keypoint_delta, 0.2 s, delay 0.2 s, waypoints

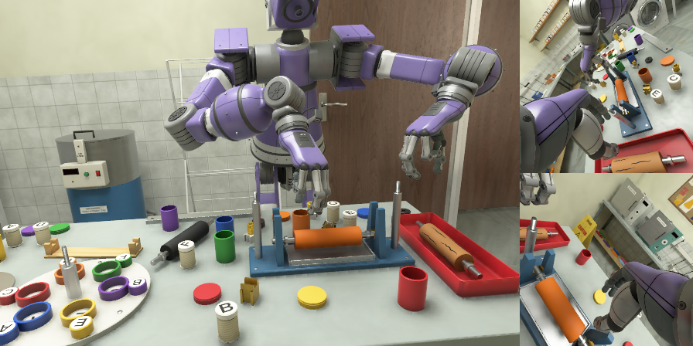R 80 244 630, -12 99 -3, 37 1 -93, 47, tips 15 16 125, 24 78 126, 6 78 126, -10 41 66. L 329 205 681, 5 99 -11, 94 -1 33, 46, tips 15 -17 124, 23 -77 125, 6 -77 126, -10 -40 66. Base. Camera 1190, -1 28 96, 100 5 0

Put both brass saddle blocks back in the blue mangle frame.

R487501492484498481496498497t500500500i500500500m500501500r500500499 L462484520501499498518498483t500501500i500499500m500500500r500500500 B500500500
